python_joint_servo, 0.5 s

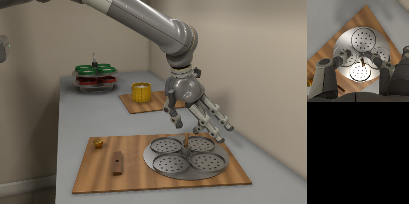R joints 49 74 17 46 -22 67 0, 669 -468 91, 21 12 -97, 47 -88 -1, 39, tips 0 -32 176, 30 124 157, 0 30 178, -30 124 157. Torso joints 917. Base. Camera 277 -1125 434, 37 87 -33, 92 -39 -1
arm.servo_j([0.856, 1.296, 0.299, 0.798, -0.375, 1.166, 0.006])
arm.gripper.move(0.039)
arm.move_thumb(0.000, -0.032, 0.176)
arm.move_index(0.030, 0.124, 0.157)
arm.move_middle(0.000, 0.030, 0.178)
arm.move_ring(-0.030, 0.124, 0.157)
torso.move(0.917)
base.move(0.000, 0.000, 0.000)

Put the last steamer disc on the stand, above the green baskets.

arm.servo_j([0.916, 1.339, 0.305, 0.762, -0.350, 1.146, -0.034])
arm.gripper.move(0.038)
arm.move_thumb(0.000, -0.033, 0.176)
arm.move_index(0.030, 0.125, 0.157)
